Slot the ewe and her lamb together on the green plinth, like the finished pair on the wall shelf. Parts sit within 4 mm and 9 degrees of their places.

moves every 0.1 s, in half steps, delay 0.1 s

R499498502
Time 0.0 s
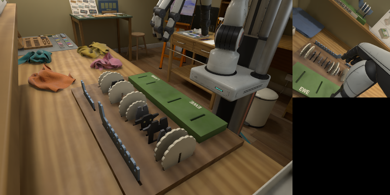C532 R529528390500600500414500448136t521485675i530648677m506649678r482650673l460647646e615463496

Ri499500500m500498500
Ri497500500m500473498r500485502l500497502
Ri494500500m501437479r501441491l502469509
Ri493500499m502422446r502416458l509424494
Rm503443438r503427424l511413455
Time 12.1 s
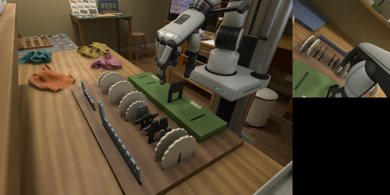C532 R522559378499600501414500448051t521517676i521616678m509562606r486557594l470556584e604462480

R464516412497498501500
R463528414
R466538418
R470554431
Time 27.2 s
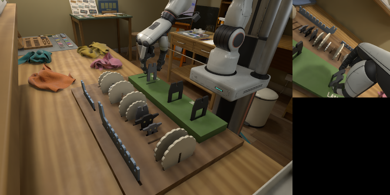C532 R506572426499600500415499448026t521532677i522596678m509564589r485561579l469560572e616462488

R497512501
R499518502501502498500
R499518502
R500520500
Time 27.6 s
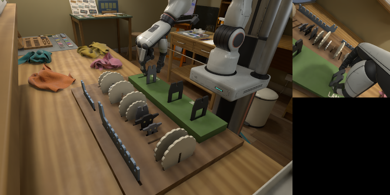C532 R506575426500600501414500448026t521532677i522596678m509564589r485561579l469560572e614462487

R502520501
R502514501
hold
hold
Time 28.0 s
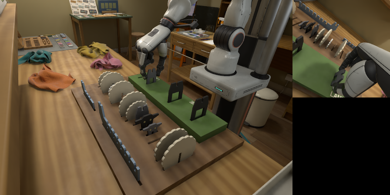C532 R506578426500600501414500448026t521533677i522596678m509564589r485561579l469560572e612462486

Rt502514497i502486496
Rt500505499i500495499
Rt500499500i500501500
Rt500499500i500501500
Rt500498500i500501500
Rt500498500i500502500
Rt500494500i500507500m500499503r500499502l500499502
Rt500492500i500511500m500499508
Rt500495500i500508500m500498512r500497508l501497507
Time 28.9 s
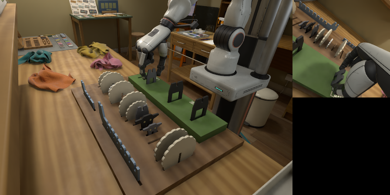C532 R506578426500600501414500448032t521529677i521600678m509563589r485561580l469560572e612462486

Rt500499500m500498510r500498505l502496506
Rm499500508r501496506l501498507
Rm499501505r500499507l500500504
R499496502l500501504
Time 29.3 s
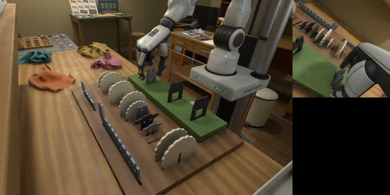C532 R506578426500600501414500448039t521524677i521608678m509561602r486558587l470555579e612462486

R499486502m500500502r500501505
R500474500l501500502
R500454491r500500501l501499501
R499440479l501499501
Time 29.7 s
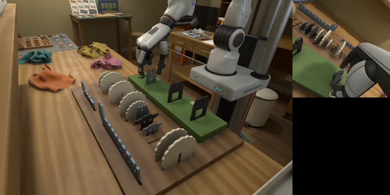C532 R506575426500600501414500448039t521525677i521609678m509562605r486557593l469556583e613462487

R494440454
R491454430
R486472412500498500500
R486488408
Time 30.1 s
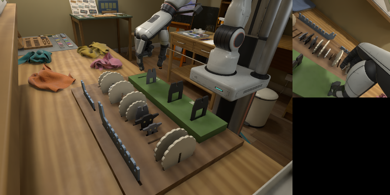C532 R504563417500600501414500449039t521525677i521609678m509562605r486557594l470555584e613462488

R487500406
R488506404
R487512406
R487518406
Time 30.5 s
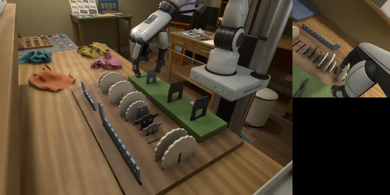C532 R501563396500600502415501448039t521525677i521609678m509562605r486557594l470555584e601462480

R487526410
R487532415
R490548423
R490560436
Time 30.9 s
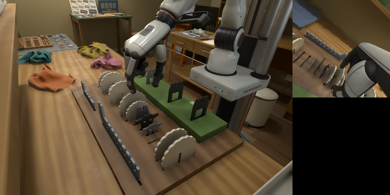C532 R498568376500600502415501448039t521525677i521609678m509562605r486557594l470555584e590465467

R493564461
R498558486
R501544498
R501526503
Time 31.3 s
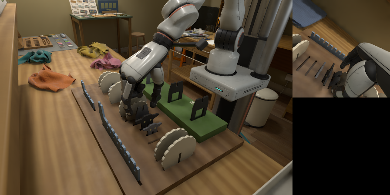C532 R497581366500600502415501448039t521525677i521609678m509562605r486557594l470555584e583469457

R500512504
hold
hold
hold
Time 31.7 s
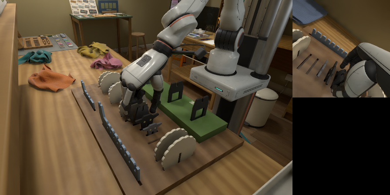C532 R497585366500600501415500448039t521525677i521609678m509562605r486557594l470555584e582470455

hold
hold
R500496504
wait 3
Rt500506500i500494500
Rt500512500i500488500
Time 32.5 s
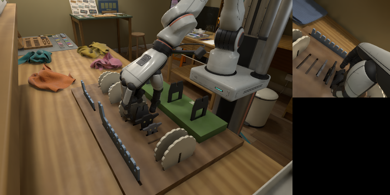C532 R497585366500600500415500448039t521525677i521609678m509562605r486557594l470555584e582470456

Rt500512500i500487500
Rt500511500i500487500
Rt500501499i500496499
Rt501508498i501489497m500500497r500501497l500500498
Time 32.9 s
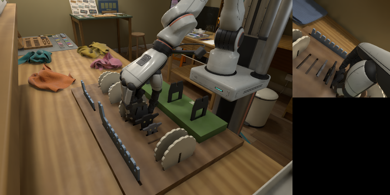C532 R497585366500600500415500448025t521534677i521599679m509562605r486557594l470555584e582470456

Rt502516496i503483495m500499495r500500496l501500496
Rt502520495i502482495r500500496
R501492503t502521495i502482495m500500495r500500496l501501496
R501482503m500500495r500500496l501501496
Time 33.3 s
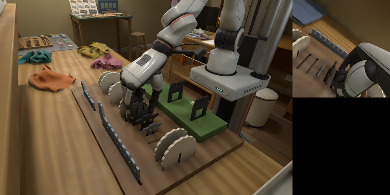C532 R497585366500600500415500448024t521533676i522597678m509561601r486557590l470556581e582470456

R502464501r500501496
R501444503t502519496m500500496r500501496l500501497
R503426508m500500496r500501496l500501497
R500410518
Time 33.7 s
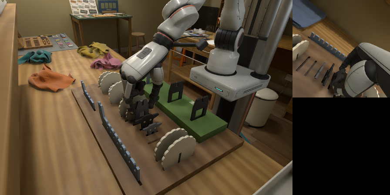C532 R497576366499600500415500448024t521534676i521597678m509561595r486558585l470557576e585467460

R500410536m500501496r499501496l500501497
R501424561
R500442583
R499460594t501520496m500502498r500502498l500501499
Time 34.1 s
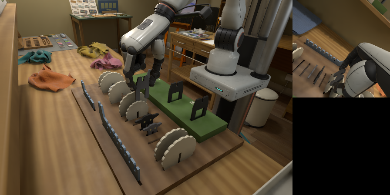C532 R497560373499600500415499448024t522534676i521597678m509562591r486558581l469558573e591465467

R499472600
R500480601
R499486603
R498492605
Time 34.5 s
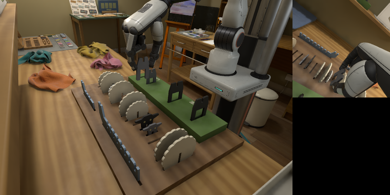C532 R497553394499600499415499448025t521534677i521597678m509564589r486560580l469559572e600462479

R498498605
R499502603
R499510603
R500518601
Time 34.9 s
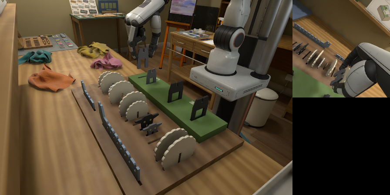C532 R496552416499600499415499448025t521534677i521597678m509564589r486560579l469559572e610462486

R499534594
R499550587
R500560567
R501564543
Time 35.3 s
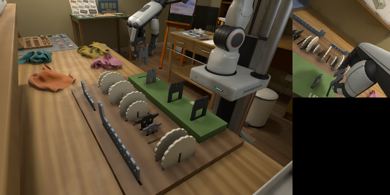C532 R496559436499600499415499448025t521534677i521597678m509564589r486560579l469559572e616462487

R500556522
R500538509
R501520503502500501500
hold
